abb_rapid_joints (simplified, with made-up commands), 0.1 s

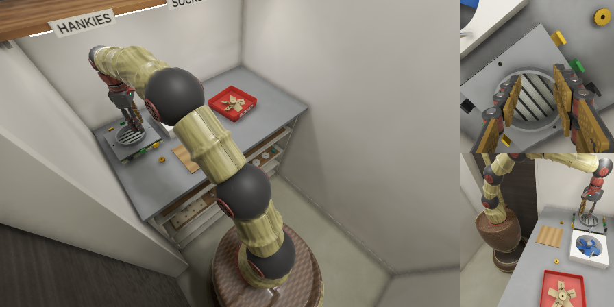R joints -5 30 15 61 0 74 -52, 742 58 931, 1 0 -100, -83 55 -1, 42. Torso joints 29. Base. Camera 35 144 1512, 45 -39 -80, -65 -76 0
MoveAbsJ [-4.7,29.7,14.8,61.2,-0.2,73.6,-51.9], v10, fine, tool0;
g_MoveTo 41.5;
Set_torso [29.4];
Set_base [0.0,0.0,0.0];

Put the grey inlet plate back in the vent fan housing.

MoveAbsJ [-7.2,29.0,16.4,63.2,-0.1,70.8,-71.9], v300, fine, tool0;
Set_base [-0.2,0.0,0.0];
